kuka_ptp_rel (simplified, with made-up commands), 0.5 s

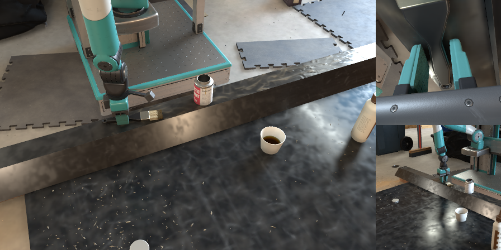R joints 27 59 136 -1 -16 77, 475 -218 160, 0 0 -100, 97 -24 0, 29. Torso joints 105. Camera 1303 -333 957, -64 27 -72, 39 92 0

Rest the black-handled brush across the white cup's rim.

PTP_REL {A1 0.11, A2 -1.87, A3 1.01, A4 0.00, A5 0.85, A6 -0.10}
GRIP(14.0)
